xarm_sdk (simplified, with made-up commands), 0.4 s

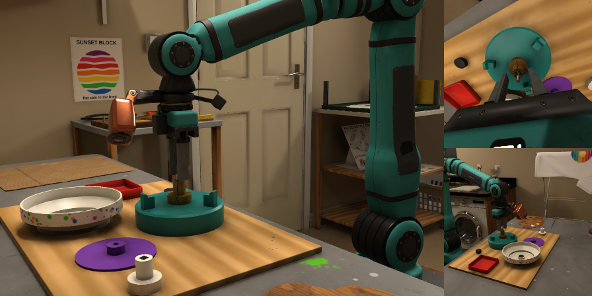R 531 -297 114, 0 0 -100, 54 84 0, 42. Camera 1222 253 316, -83 -54 -18, -54 84 -2
arm.set_servo_cartesian([531.1, -297.2, 114.0, 179.9, -0.2, 147.6])
arm.set_gripper_position(327)

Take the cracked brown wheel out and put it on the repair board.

arm.set_servo_cartesian([531.5, -296.9, 86.4, 179.9, -0.1, 147.6])
